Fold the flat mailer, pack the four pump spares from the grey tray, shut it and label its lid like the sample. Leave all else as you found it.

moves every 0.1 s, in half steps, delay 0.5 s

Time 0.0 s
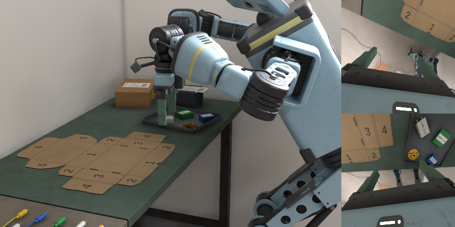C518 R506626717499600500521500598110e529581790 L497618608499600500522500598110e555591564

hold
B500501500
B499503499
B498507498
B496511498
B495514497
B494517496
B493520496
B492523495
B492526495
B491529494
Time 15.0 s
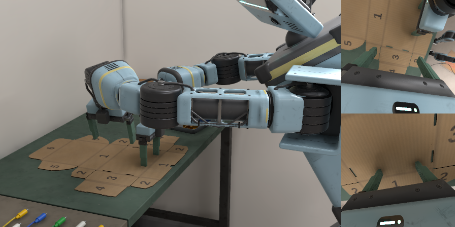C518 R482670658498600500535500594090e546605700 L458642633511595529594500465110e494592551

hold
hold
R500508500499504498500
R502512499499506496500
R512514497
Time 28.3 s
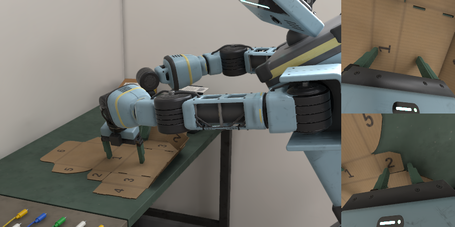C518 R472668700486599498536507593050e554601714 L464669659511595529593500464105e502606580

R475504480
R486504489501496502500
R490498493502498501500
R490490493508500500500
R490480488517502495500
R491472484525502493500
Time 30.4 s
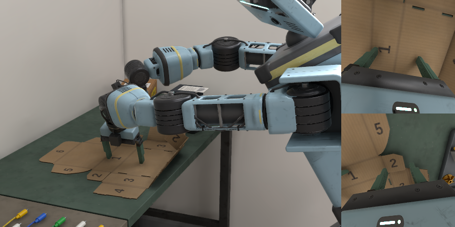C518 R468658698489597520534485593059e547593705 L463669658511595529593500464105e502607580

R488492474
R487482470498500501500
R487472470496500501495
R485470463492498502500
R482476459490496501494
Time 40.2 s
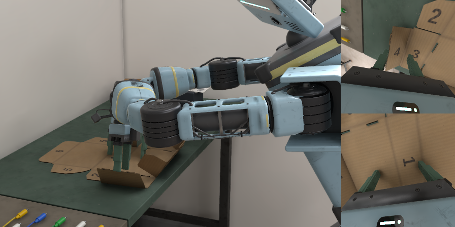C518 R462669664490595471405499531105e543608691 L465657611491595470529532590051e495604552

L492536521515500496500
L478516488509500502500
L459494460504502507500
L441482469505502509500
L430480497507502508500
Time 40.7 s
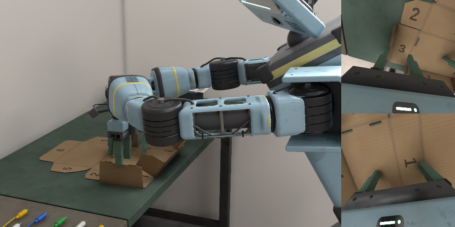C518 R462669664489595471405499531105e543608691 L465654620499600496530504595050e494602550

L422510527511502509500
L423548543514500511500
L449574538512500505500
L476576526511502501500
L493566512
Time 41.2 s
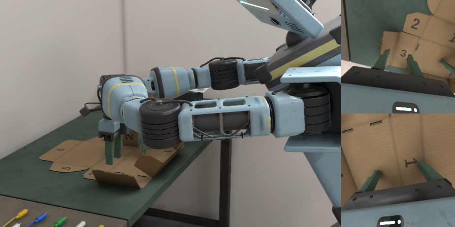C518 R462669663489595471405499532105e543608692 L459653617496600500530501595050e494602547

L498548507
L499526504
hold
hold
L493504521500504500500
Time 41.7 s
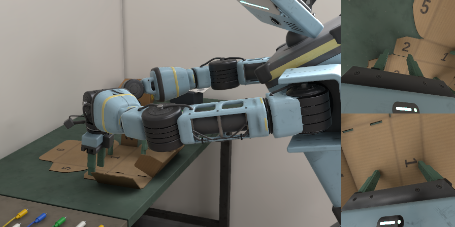C518 R462669663489595471405499532105e543608692 L444666625491599511532492595050e495608557

L490504538500510500500
L491504534
L494502516
L497496511498502501500
L497488511493500504500
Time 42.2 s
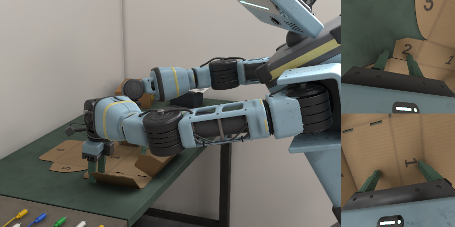C518 R462669663489595471405499532105e543608692 L444670625491599511532492595050e496611558

L500480515483500507500
L501474516476498509500
L502470522472496510500
L503472526472496512500
L506476529472498512500
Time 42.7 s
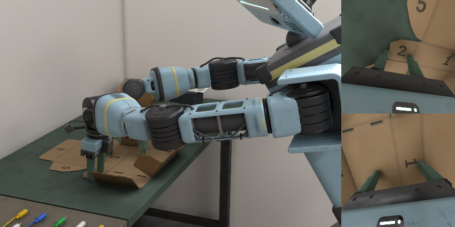C518 R462669664489595471405499532105e543608692 L443669630491599508535496593051e497610566

L507482531474498510500
L505490524485500506500
L501498512
L494498493510502499500
L490490480518502499500
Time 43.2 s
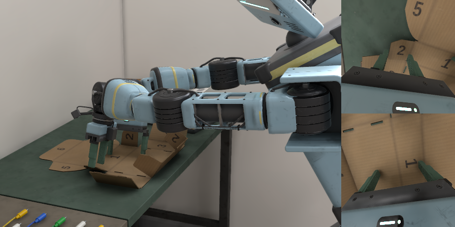C518 R462669664489595471405499532105e543608692 L444662632481597483531522592051e501604580

L487484468524502497510e453488395
L486504467534504494500
L487532468545508491500
L495552483547510489500
L501554502542508488500
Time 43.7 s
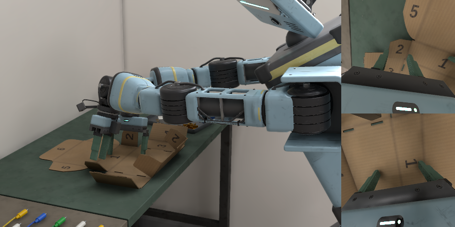C518 R462669664489595471405499532105e543608692 L444659635477594475530531590050e505602589

L504538513526504490500
L503516512
L505500517
L507494525
L507482531
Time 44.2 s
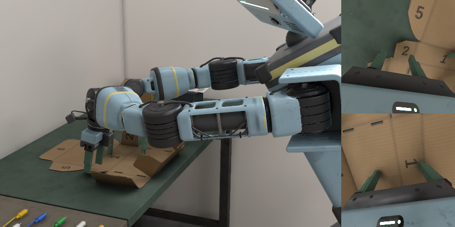C518 R462669664489595471405499532105e543608692 L442664628484598512537494593060e496607560

L506472529504502499495
L509470537508502498500
L512474540507502496495
L511480545509502495500
L510490547513504496500
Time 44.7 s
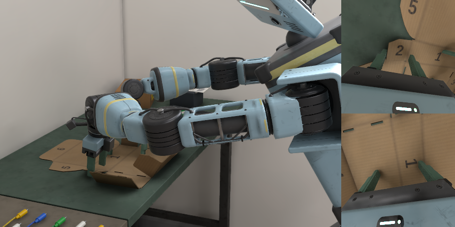C518 R462669664489595471405499532105e543608692 L444666632487597519537486592061e496611559

L513500552515504496500e506502521
L518510553517504493500e507506523
L516524547515504494500
L511536536512502497500
L507530523
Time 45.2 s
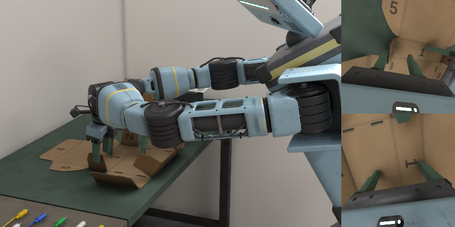C518 R462669664489595471405499532105e543608692 L446659642490596526538479590051e497608564

L502514508502500499500
hold
hold
L498502501
hold
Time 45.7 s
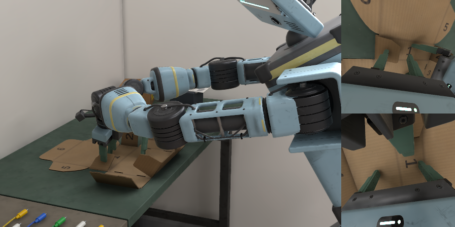C518 R462669664489595471405499532105e543608692 L451664654495592538539467586051e499611570

L492494494494500500500
R503514495 L475472478480500502500
R503506495 L459462458466496506497
R503492495 L449470438455494509500
R510478493501500498497 L454486436455494511497
R528470490505502496500e512474540 L475492464475496507500
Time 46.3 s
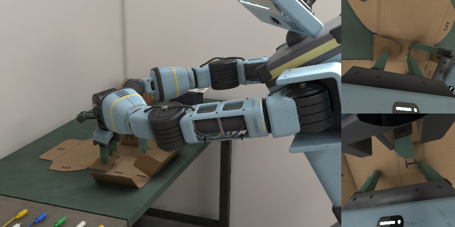C518 R462669664489595471405499532105e543608692 L451664654495592538539467586051e499612571

R550476486511504495500 L493498490490498503497
R573490479517508493497 L500500500
R577504478519508493500 L501500504501500502497
R552516487512506497497 L501500502
R521520494504502499500 L500502500500500500497
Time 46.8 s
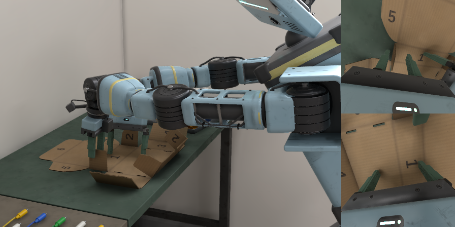C518 R463667663490595471405500532105e543607693 L441658643489599509537496593045e502602583

R506526498499500498497
R500526500 L501500502500500500497
R500524500500500500497 L500500500
R499522498 L499500498500500500497
R501522498499498498497
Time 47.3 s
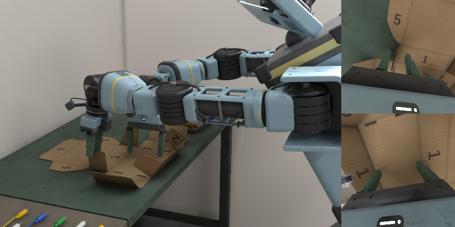C518 R477665658493598484407500537096e548603705 L440657642487599505537500593039e503601585

L498504501500500500497
R501522498499500498497
L498502501500500500497
R502522499499500498497
L498500501499500498497
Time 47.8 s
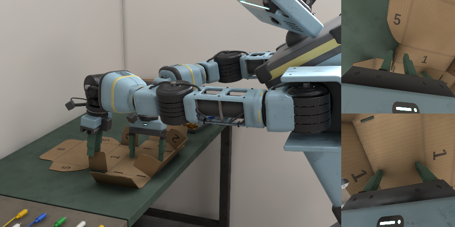C518 R478669658493598484407499537090e548605705 L441657642487599505537500593030e503601585

R501522498499498498497
L499502502500500500497
hold
L498502499500500500497
L498502501
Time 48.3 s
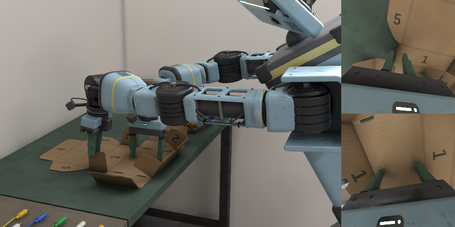C518 R478669658493598484407499537084e548605705 L441657642486599505537500593024e503601585

L498502501500500500497
R504522499499500498497
R504522499499500498497 L498502501500500500497
R503522497499500498497
L498502501500500500497
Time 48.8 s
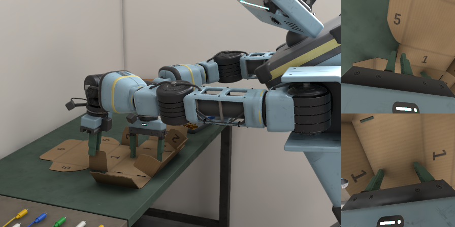C518 R478669658493599485407499537082e548605704 L441657642487599505537500593015e503601585

hold
hold
hold
hold
hold
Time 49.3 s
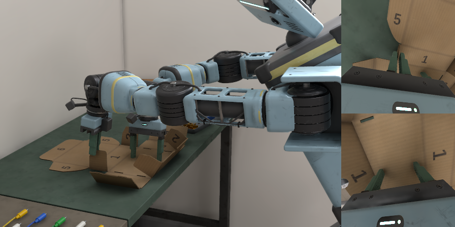C518 R478669658493599485407499537080e548605705 L441657642487599505537500593007e503601585

hold
L498504499
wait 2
L507498496
L519492493
R502522499 L532488489
R502522499498500499500 L544486485e477496436
L553492482
L558500483
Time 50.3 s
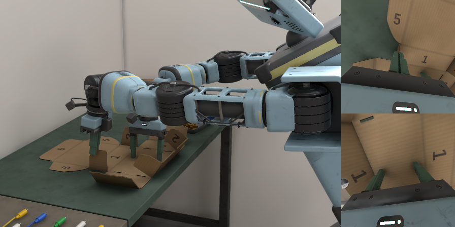C518 R478669658493599485407499537080e548605704 L441657642487599505537500593002e503601585

L560512483
L557524481499504498500
L553534482500504500500
L548542486501504502500
L536546489502502506500
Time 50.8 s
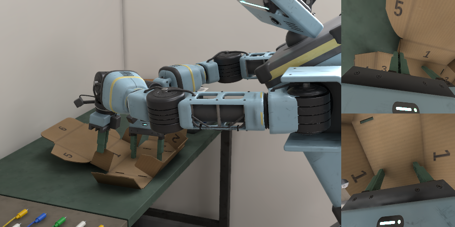C518 R478669658493598484407499537079e548605705 L448654638484599506536500593003e497601569

L529546492502504506500
L516536497499504502500e501510489
L506526500498502499500
hold
L499516502
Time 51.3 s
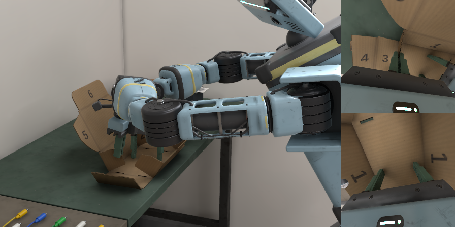C518 R478669658493598484407499537079e548605705 L461657633481598508536499593003e495605555

hold
R504494507503500495500e501488502
R511446518508500493500e501456510
R516402533510500493531e503434518 L498512501499502498500
R523388550510500493500e512432528
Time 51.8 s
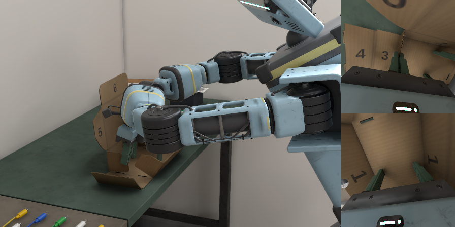C518 R478669658493598484407499537079e548605705 L465661632476597509536500593002e495607551

R528412567510498493500
R530452583510498493500
R529494579510498491500
R527524557508498493500
R519536530
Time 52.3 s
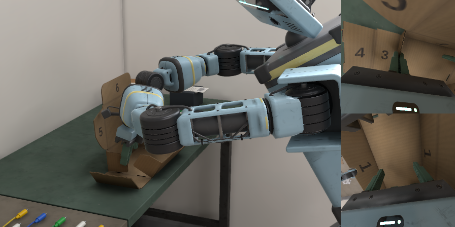C518 R481659661496599489407501536079e549598707 L464662632477597509536500593002e495607551

R509534510504500499500
R497526503
R490522501e493504492
R487526504500500500490e493506492 L500506500499500498524
R487528504 L499500498500498500500
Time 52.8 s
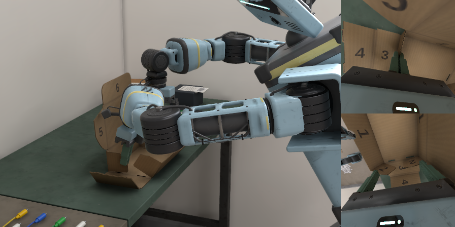C518 R489649679502600498406503535110e555591717 L464662632477597510537499593002e495607551

R487530504501500502464 L499496498
R490534503501500504500
R492532502501500504468
hold
hold
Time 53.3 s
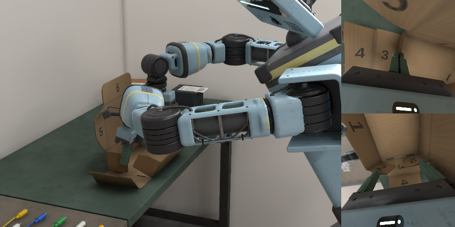C518 R489652681504600499406504535110e555592716 L464662632477597510537499593002e495608551

L499500502
hold
hold
hold
L503452495
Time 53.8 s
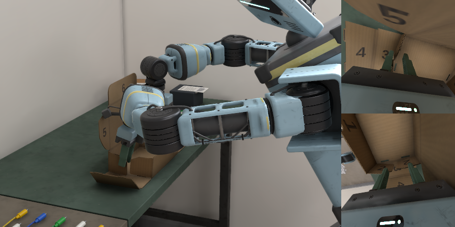C518 R486654682500600500406500535053e555593716 L465661632476597510536499593026e495607551

L506410484502500499474
L497424447514504490500
L483466407525508480500e510500378
L465494385533508476500e522512362
L454506391535508475500
L443528404535508475500
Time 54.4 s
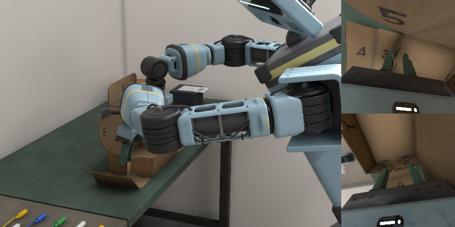C518 R486654682499600500406499535053e555593716 L465658631476597510536499593026e495606550

L440550422531508477500
L459574466521506486500
L483586513508504493500
L498584536
L503564539
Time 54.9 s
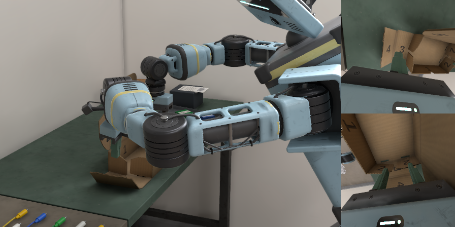C518 R486654682499600500406499535053e555593716 L459647609493594532539473588000e498605523

L514534540e497510520
L523506543e496498514
L518496534
L507496517
L500486508501500502500
